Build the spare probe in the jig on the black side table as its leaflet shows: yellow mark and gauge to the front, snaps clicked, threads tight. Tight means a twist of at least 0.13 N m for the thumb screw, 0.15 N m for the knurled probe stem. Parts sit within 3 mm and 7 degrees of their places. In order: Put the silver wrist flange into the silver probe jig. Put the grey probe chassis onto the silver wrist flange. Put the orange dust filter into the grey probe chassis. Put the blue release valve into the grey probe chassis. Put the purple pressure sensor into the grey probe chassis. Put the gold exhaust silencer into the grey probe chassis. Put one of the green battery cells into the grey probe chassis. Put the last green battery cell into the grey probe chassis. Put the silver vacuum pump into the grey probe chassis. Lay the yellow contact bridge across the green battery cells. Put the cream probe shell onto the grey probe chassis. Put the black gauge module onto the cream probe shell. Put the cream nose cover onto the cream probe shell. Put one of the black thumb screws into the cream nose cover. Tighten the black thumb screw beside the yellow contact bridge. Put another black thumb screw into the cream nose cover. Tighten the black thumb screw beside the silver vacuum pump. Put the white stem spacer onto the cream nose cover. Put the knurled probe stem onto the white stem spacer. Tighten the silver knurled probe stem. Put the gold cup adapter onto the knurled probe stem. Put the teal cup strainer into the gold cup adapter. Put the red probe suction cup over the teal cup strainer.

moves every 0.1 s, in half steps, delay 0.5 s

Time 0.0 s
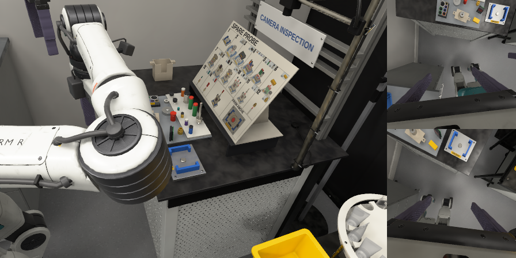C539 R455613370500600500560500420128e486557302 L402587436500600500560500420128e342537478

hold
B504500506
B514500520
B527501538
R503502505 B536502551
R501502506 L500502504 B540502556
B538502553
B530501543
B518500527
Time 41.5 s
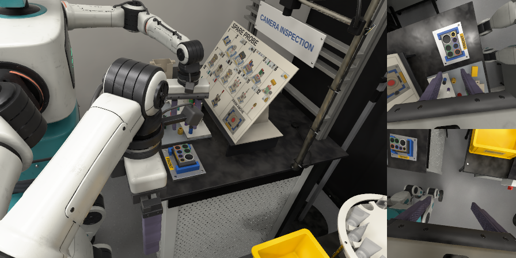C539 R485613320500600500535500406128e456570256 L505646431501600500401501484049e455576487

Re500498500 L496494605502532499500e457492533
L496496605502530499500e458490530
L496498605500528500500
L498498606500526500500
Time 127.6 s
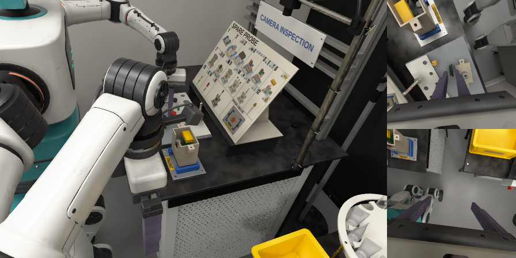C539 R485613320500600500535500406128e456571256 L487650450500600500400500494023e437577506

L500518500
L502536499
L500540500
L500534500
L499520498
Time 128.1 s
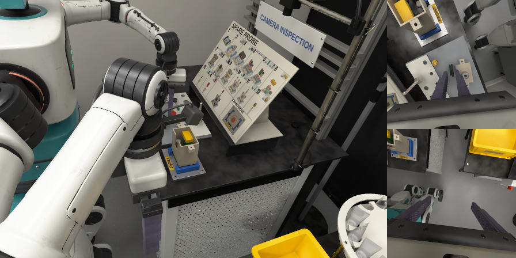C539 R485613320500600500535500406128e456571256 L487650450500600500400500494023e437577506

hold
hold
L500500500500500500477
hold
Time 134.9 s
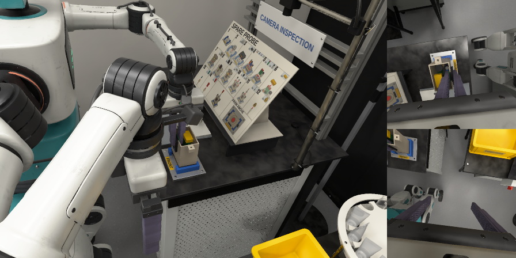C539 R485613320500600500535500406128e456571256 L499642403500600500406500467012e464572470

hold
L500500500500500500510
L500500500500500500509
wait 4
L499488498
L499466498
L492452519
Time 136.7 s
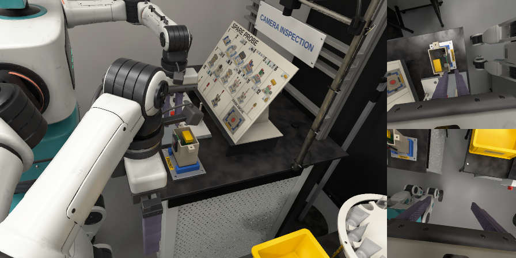C539 R485613320500600500535500406128e456571256 L493632416501600500405501470021e460568480

L455550588501508502500
L469548565501506502500
L486542532
L498526508
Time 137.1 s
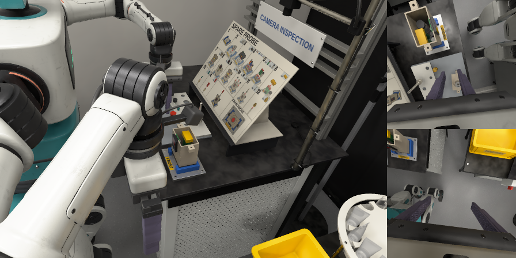C539 R485613320500600500535500406128e456571256 L482640439501600500402501479038e444571500

L500510500
hold
hold
hold
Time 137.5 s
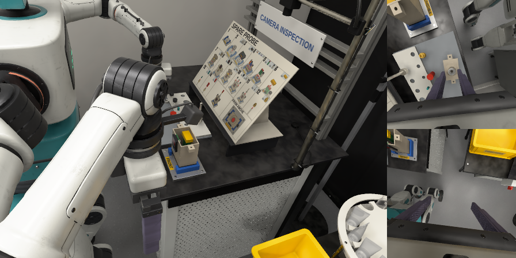C539 R485613320500600500535500406128e456571256 L474650456500600500401500484038e426576512

hold
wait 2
L500514500
L500528500
L500530500
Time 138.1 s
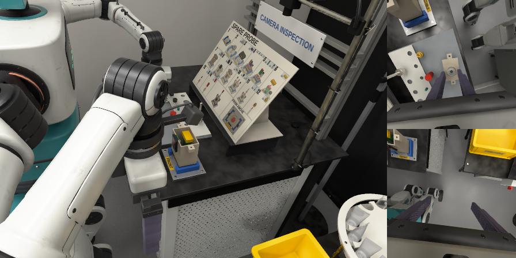C539 R485613320500600500535500406128e457571256 L474652456500600500401500484038e426578512

L500522500
L499514498
hold
hold
L501498502499500498478
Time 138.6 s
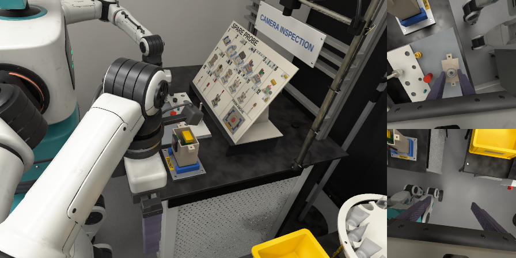C539 R485613320500600500535500406128e457571256 L474656456499600500401500484038e426579512

hold
L500500500500500500500
hold
hold
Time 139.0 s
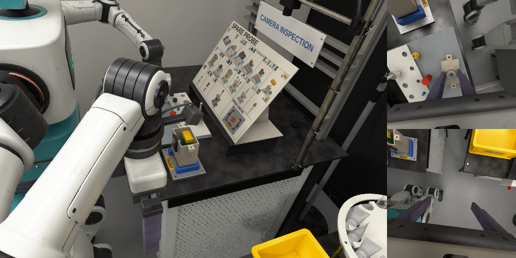C539 R485613320500600500535500406128e457571256 L474659456500600500401500484038e426581512

hold
hold
hold
L500480500
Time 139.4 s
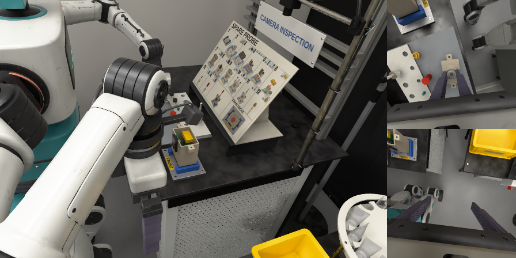C539 R485613320500600500535500406128e457571256 L474659456500600500401500484027e425580512

L502456496
L512430481500496500500e523466491
L522414463500494500500e539460483
Re501500502 L536414448501494502500e560460468
L542426435501492502500e574466456
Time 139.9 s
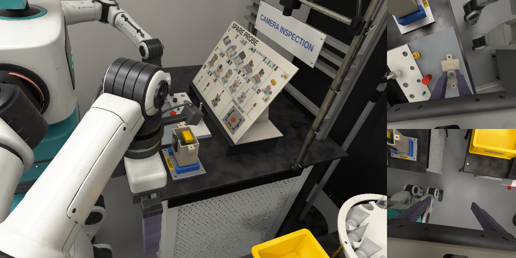C539 R485613320500600500535500406128e457571256 L474659456500600500401500484027e425580512

L550436423500490500500e575468446
L553444417499490498500e574472437
L555452413500490500500e572474429
L557460412500490500500e568472419
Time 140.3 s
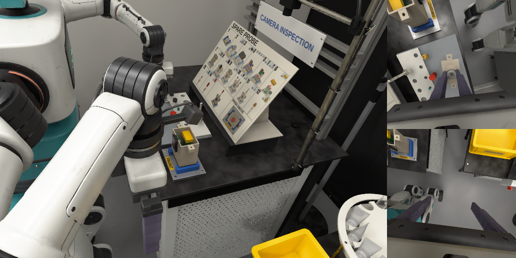C539 R485613320500600500535500406128e456571256 L477644452501600500402501482027e430574510

L560468410499492498500
L559478408499492498500
L554498416499494498500
L547516430498496497500
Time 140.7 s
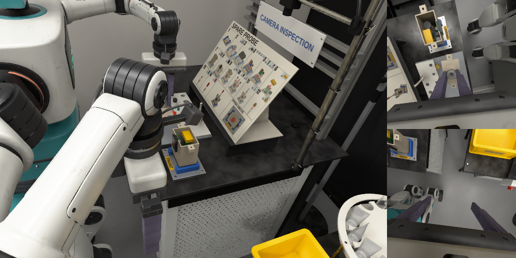C539 R485613320500600500535500406128e456571256 L487630435500600500403500475027e446567498

L527528460
L510528489499498498500
L501518502
hold
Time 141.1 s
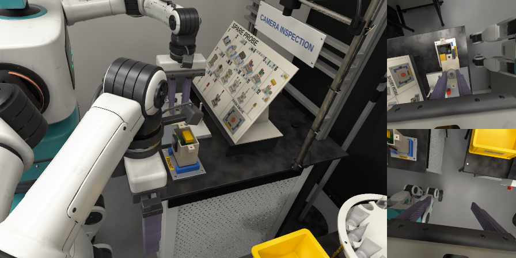C539 R485613320500600500535500406128e457571256 L500622415499600500405499468027e460562478

hold
hold
L501500502
hold
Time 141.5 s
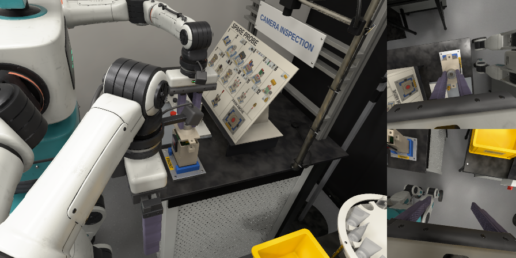C539 R485613320500600500535500406128e457571256 L506627405500600500406500466027e465565468

hold
hold
hold
L500502500
L500504500
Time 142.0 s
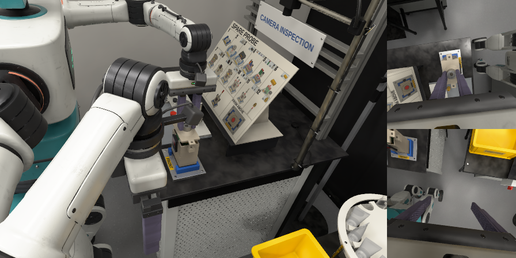C539 R485613320500600500535500406128e456571256 L506628405500600500406500466027e465565468

L498506501
L498508501
L500508500
L500508500
L500508500
L500508500
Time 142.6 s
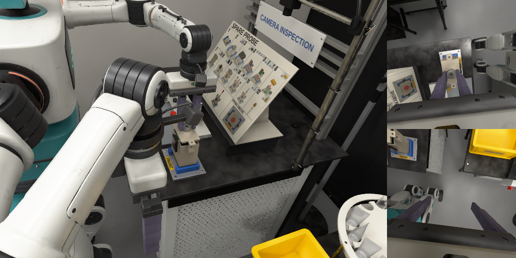C539 R485613320500600500535500406128e456571256 L506628405500600500406500466027e465565468

L500508500
L500508500
L500506500
hold
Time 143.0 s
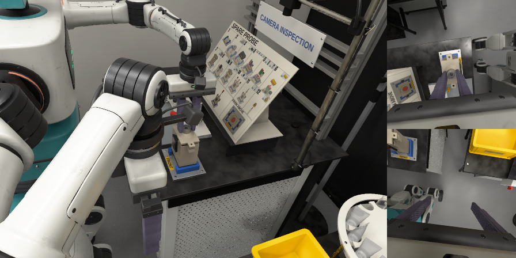C539 R485613320500600500535500406128e456571256 L506630405500600500406500466027e465566468

L500504500500500500500
hold
hold
L500502500
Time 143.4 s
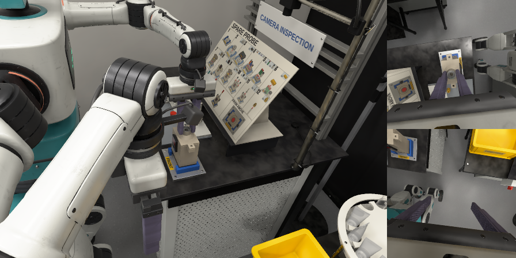C539 R485613320500600500535500406128e456571256 L506632405500600500406500466027e465567468

L500500500500500500510
L500500500500500500509
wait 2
L500496500
L500478500e498482501
L500462507500496500500
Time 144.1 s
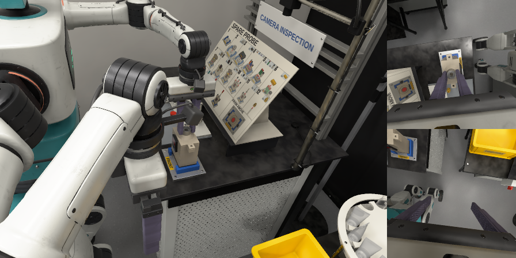C539 R485613320500600500535500406128e456571256 L506632405500600500406500466027e465567468

L494474541500482500500
L488496577500466500500
L486512593500454500500
L486518590499448503493
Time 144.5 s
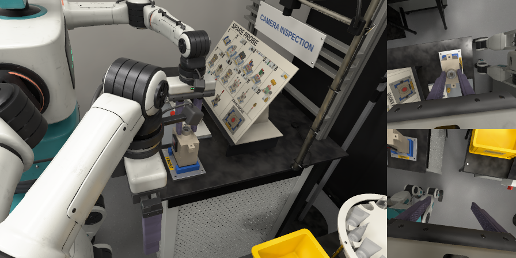C539 R485613320500600500535500406128e456571256 L506631405500600500406500466036e465567468

L488520584499444503500e460504561
L488520582500440500500
L487520580502440499500
L489522579501440502500
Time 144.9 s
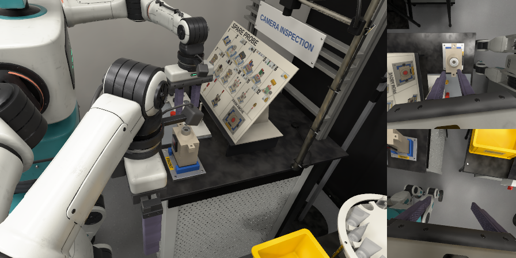C539 R485613320500600500535500406128e456571256 L504627417501600500414501449036e462564476

L489522579501438502500
L488524577501436502500
L487524575500438500500
L490524576500438500500e456508536
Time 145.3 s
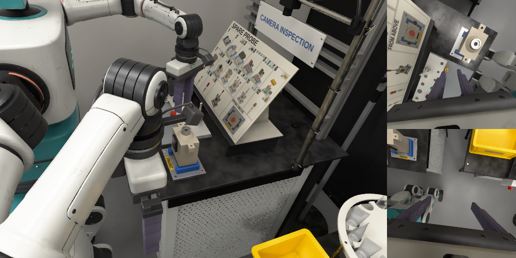C539 R485613320500600500535500406128e456571256 L502632436501600500444500417029e453566491

L488526577500440500500e459504532
L487526580500442500500
L488528582500444500500
L488530584501446502500
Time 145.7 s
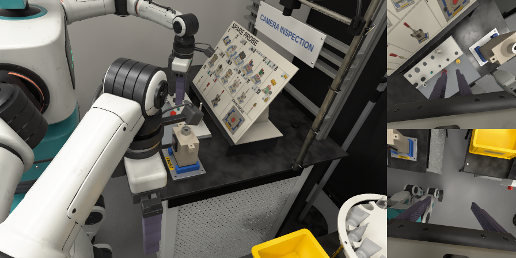C539 R485613320500600500535500406128e456571256 L499637453500600500489500401029e443569501

L488536582501454502500
L491538573502462499500
L495536545502478499500
L498530515
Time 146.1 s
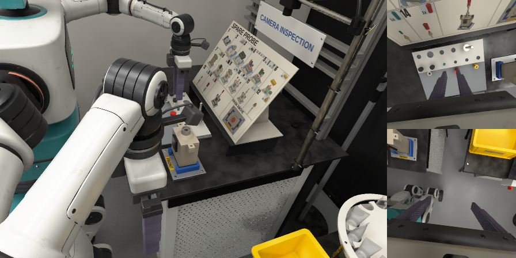C539 R485613320500600500535500406128e456571256 L497642471500600499535499406029e433571508

L499518503
L500506500500500500500
hold
hold
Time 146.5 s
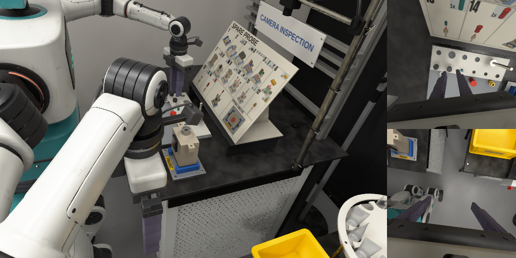C539 R485613320500600500535500406128e456571256 L495649486500600500562500421029e425575513

hold
hold
hold
L500512500
L502526499e503502498
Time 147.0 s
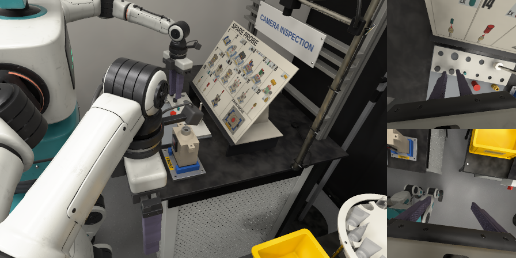C539 R485613320500600500535500406128e456571256 L495654488500600500564500423029e425577513

L500530500
L500524500
L499514498
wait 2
L500500500500500500479
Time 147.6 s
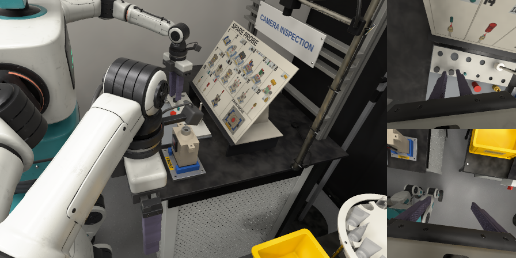C539 R485613320500600500535500406128e456571256 L495656488500600500564500423029e425577513

hold
hold
hold
hold
